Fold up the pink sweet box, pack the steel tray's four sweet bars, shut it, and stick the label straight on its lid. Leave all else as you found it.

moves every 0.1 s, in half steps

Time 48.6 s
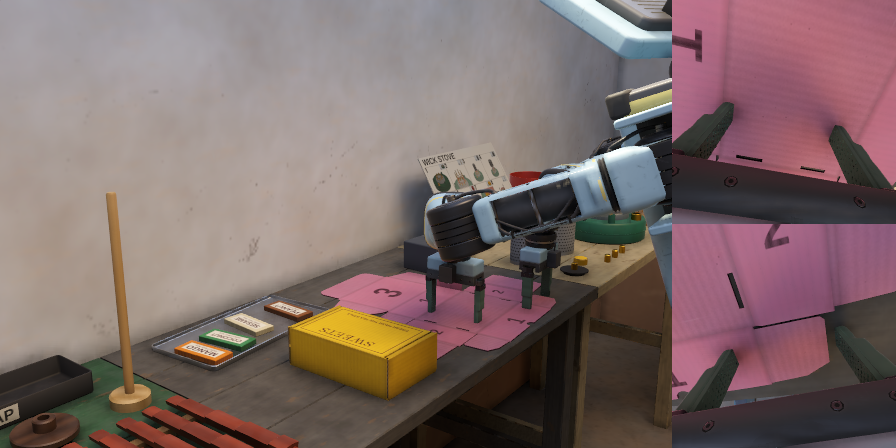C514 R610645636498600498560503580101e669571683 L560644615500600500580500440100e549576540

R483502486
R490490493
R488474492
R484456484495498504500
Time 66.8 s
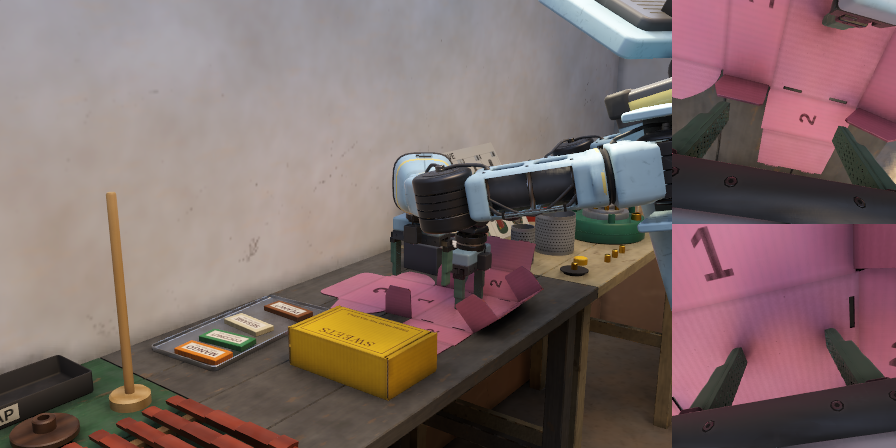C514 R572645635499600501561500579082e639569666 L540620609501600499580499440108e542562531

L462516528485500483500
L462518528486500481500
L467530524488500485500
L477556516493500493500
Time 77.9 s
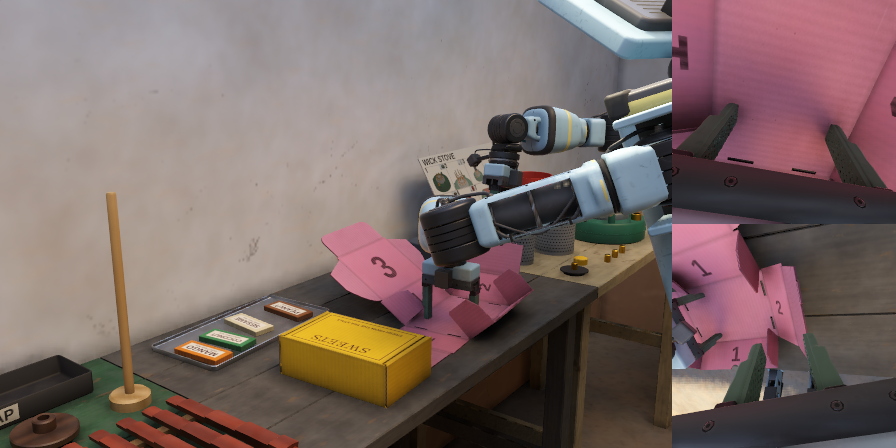C514 R590603654485597479555525580040e672556688 L557644608500600500583500444091e546575532

R491494492 L546520557
R493494493501500498500 L545520554
R492496494501500498500 L540520548501502498500e527508549
L528520531
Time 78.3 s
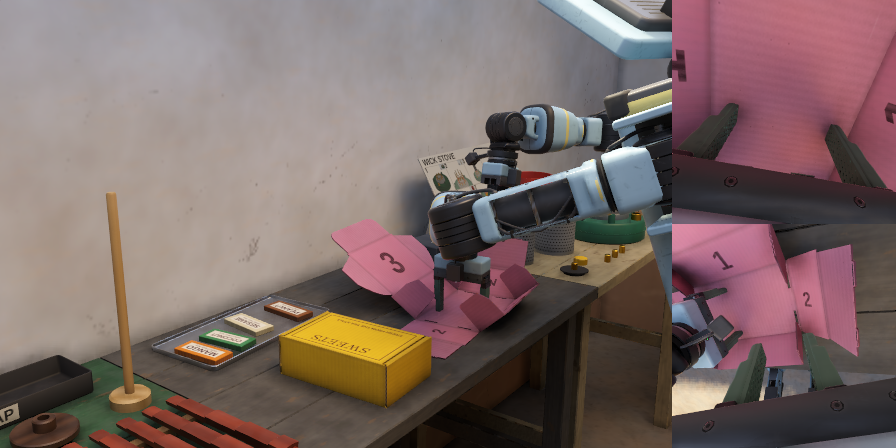C514 R588602652486597481555524580040e669556687 L565644618500600500582500443091e551576543

hold
R499500502
L508520503
hold
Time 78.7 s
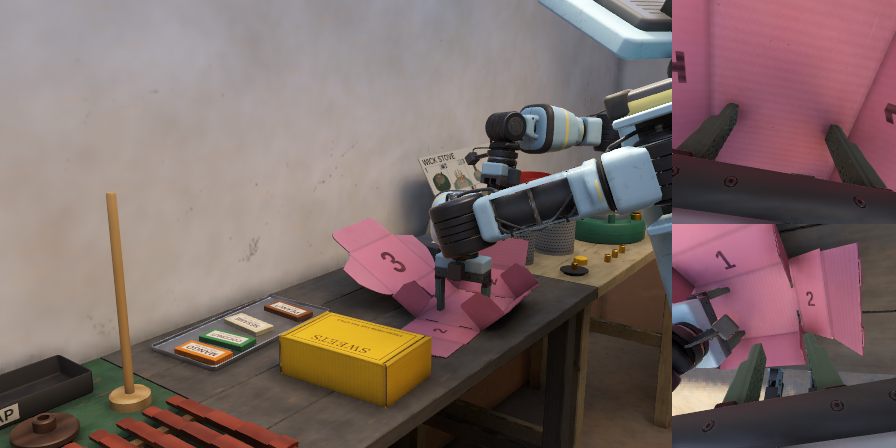C514 R588602652486597481555524580040e669556687 L565644618500600500582500443091e551576544

hold
R499500504
hold
hold
L508514503
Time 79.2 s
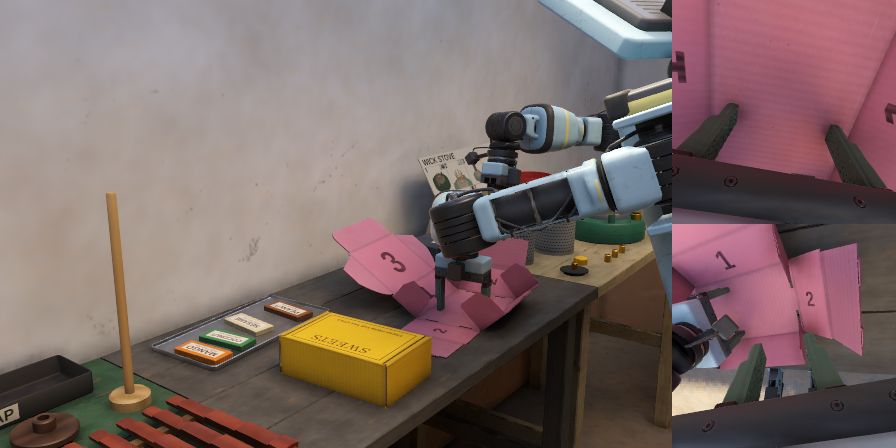C514 R588602652486597481555524580040e669556687 L565644618499600500582500443091e551576544

L505482503
R496504499501500498520 L497442501499500497517
R479516481508498496500e463494487 L472410491498498496500
R459536461516498491534e428496471 L454408479494498491500
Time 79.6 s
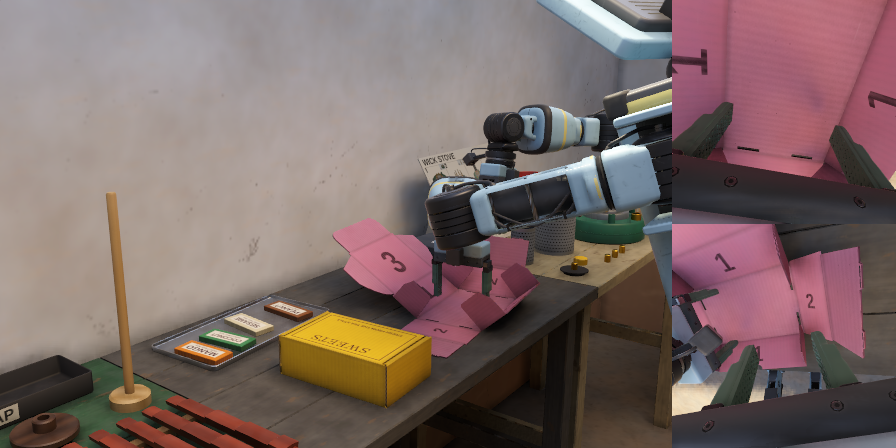C514 R587603652488598483555521580060e666555686 L564633618501600499582499443108e549571543

R445556449519498486500 L439416469491498484500
R444570451519498486500 L430426468489496483500
R457586464517498489500 L423454475490496486500
R468596476512498493500 L422482484492498490500
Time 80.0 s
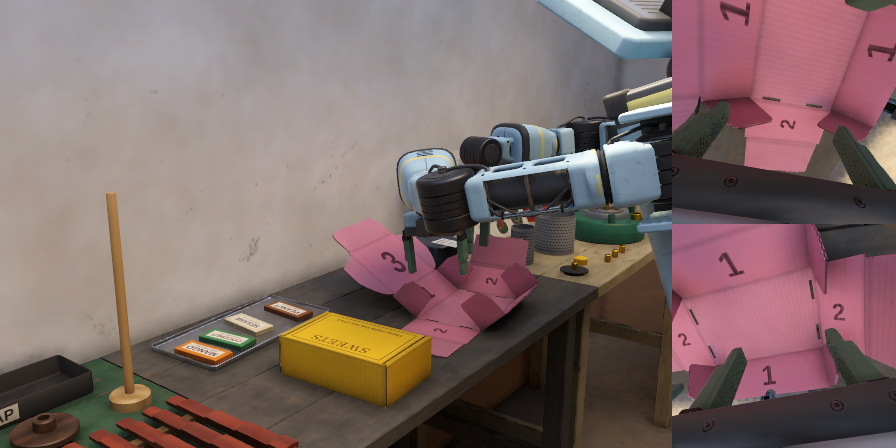C514 R575617641497600496555505583082e647559675 L549617611512599493583486446108e544563538

R476604486508498496500 L445518492
R481604489e473544468 L471542500498500499500
R490588493503500499500 L489538502
R497570498
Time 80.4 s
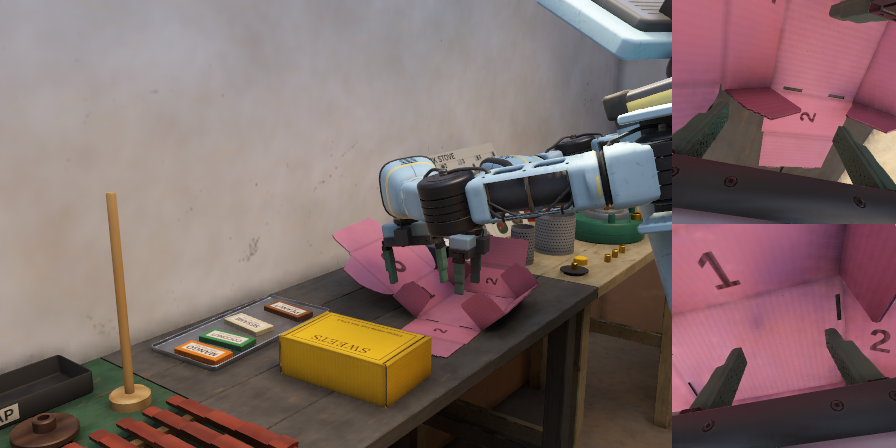C514 R572639639500600501554499584082e641569668 L541623611515598490583482447108e545565540

R500554500
R501544498 L501502498
R500526500
hold
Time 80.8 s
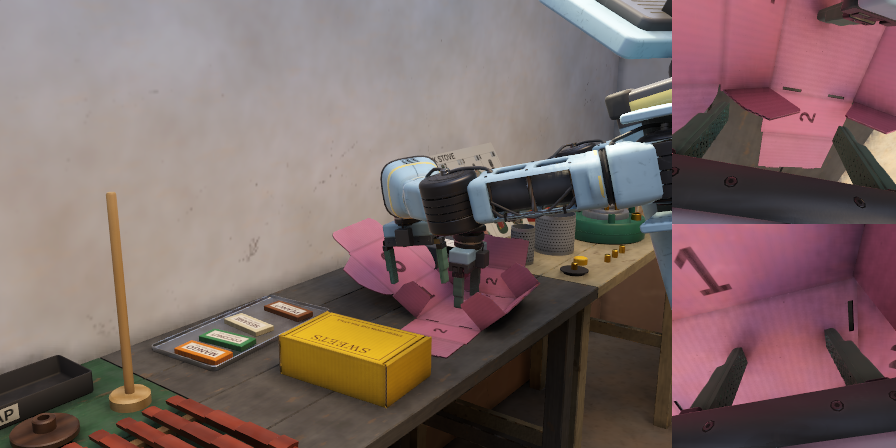C514 R571645639499600501554500584082e641572666 L541623610515599491583483446108e545565540

hold
hold
L512506496e496498492
L527512489
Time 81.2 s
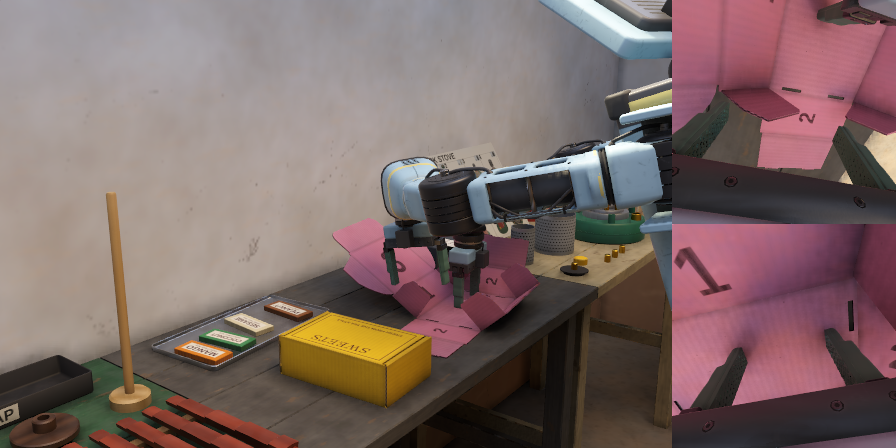C514 R571645639499600501554500584082e641572666 L542623610515598491583483446108e545565539

L531506482
L533500479
L536502476496500495500
L537506474496502492500
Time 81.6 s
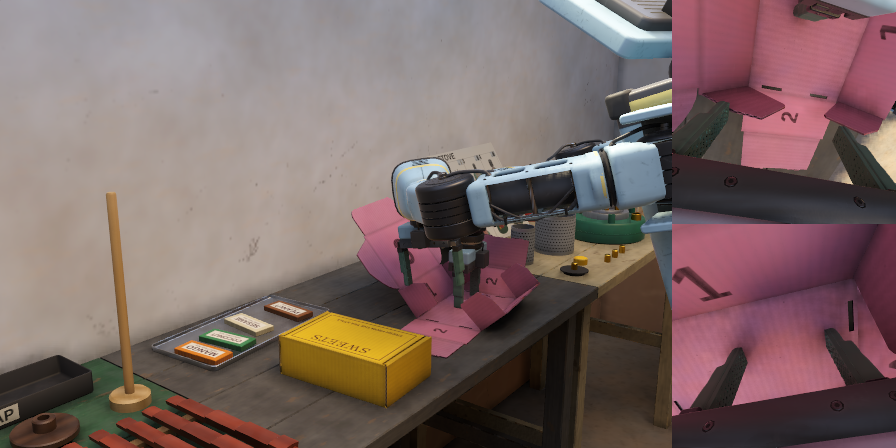C514 R571645639499600501554500584082e641572666 L549622606513599492583484447108e543566534

L537510474492502490500
L537514474490500486500
L539518473
L538522472498500496500
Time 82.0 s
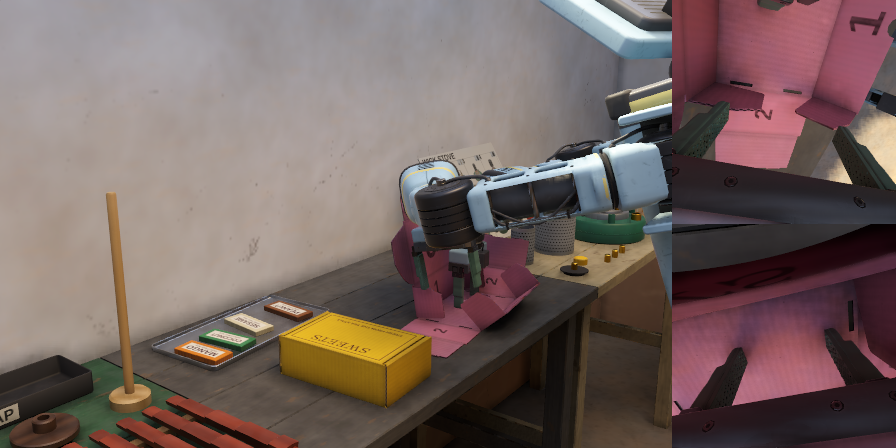C514 R571645639499600501554500584082e641572666 L557623601518598489582479447108e543568530

L524524482503500507500
L506522494507500512500e496500485
L501520498507502512500
L499518502503502507500
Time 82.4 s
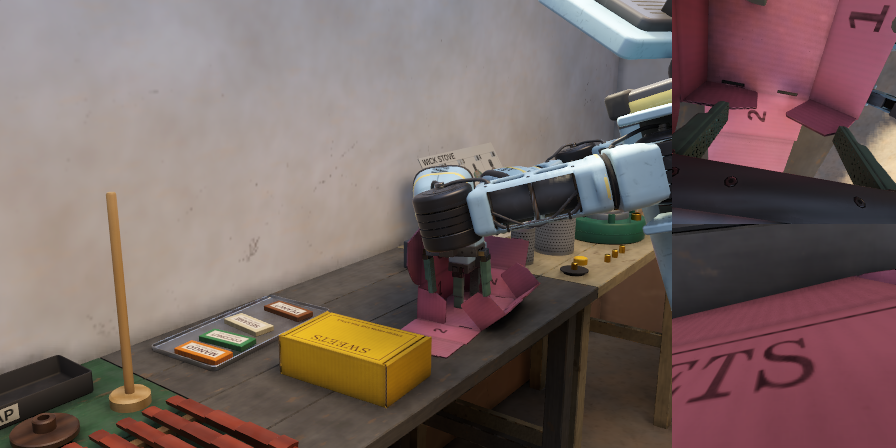C514 R571645639499600501554500584082e641572666 L560625599509599495583490446109e541568526

L488520507
L478520512498500499481
L474524514500498500500
R502520501499500497460 L474528514502500504473
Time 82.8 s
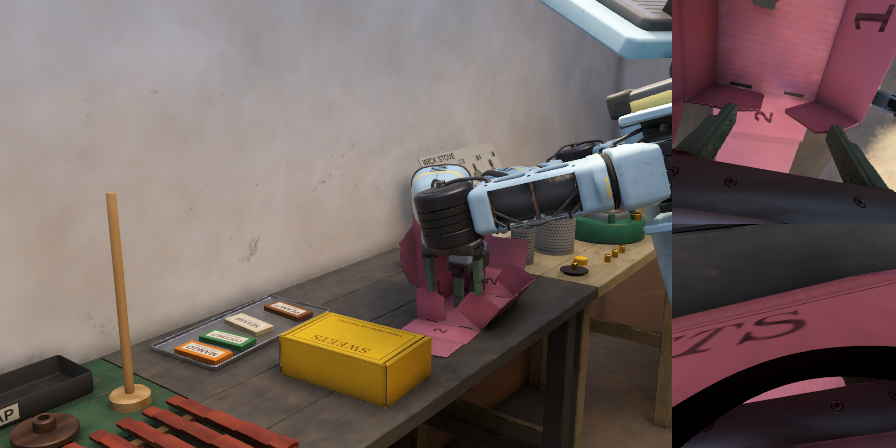C514 R571645639499600501554500584082e641572666 L558625601509599495583490446089e542568527

R503492502499500497460 L478532512507500514500
R507454504501500498460 L482532509511500519485
R507406507500500500460e510448528 L487534506507500514500
R512384511499500502460e515436532 L494530501503500507489
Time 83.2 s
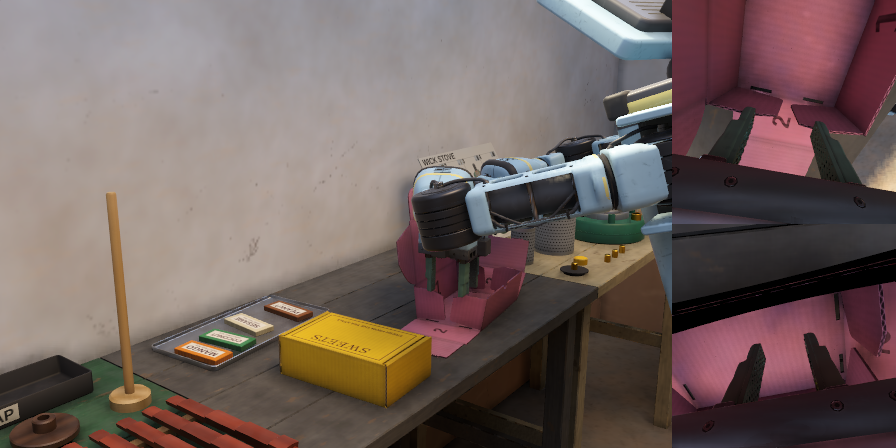C514 R573635639500600501554499584034e642567670 L554626603499600502584502445059e541568526

R525396531495500504466e539446543 L499530502501500503500
R539414553489500505500 L499524502501500503500
R555440576484500506500
R564456588482500509500
